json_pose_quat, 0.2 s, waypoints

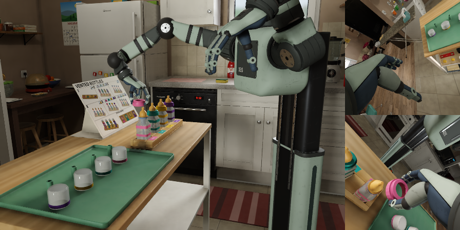R 471 -294 204, 0 0 -100, -81 58 -1, 50, tips 12 8 105, 20 71 105, 5 71 105, -9 36 47. L 386 408 395, 0 0 -100, -100 0 0, 81, tips 13 10 103, 18 -89 104, 3 -90 105, -11 -90 102. Base. Camera 667 977 442, -25 -94 -23, -96 26 -1
{"right": {"position": [0.471, -0.294, 0.204], "rotation": [0.001, -0.458, 0.889, -0.003], "gripper": 0.050, "thumb": [0.012, 0.008, 0.105], "index": [0.020, 0.071, 0.105], "middle": [0.005, 0.071, 0.105], "ring": [-0.009, 0.036, 0.047]}, "left": {"position": [0.386, 0.408, 0.395], "rotation": [0.001, 0.707, -0.707, 0.000], "gripper": 0.081, "thumb": [0.013, 0.010, 0.103], "index": [0.018, -0.089, 0.104], "middle": [0.003, -0.090, 0.105], "ring": [-0.011, -0.090, 0.102]}, "base": [0.000, 0.000, 0.000]}

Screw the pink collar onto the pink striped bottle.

{"right": {"position": [0.457, -0.323, 0.201], "rotation": [-0.004, -0.521, 0.853, -0.002], "gripper": 0.035, "thumb": [0.014, 0.030, 0.102], "index": [0.019, 0.059, 0.105], "middle": [0.005, 0.059, 0.103]}}
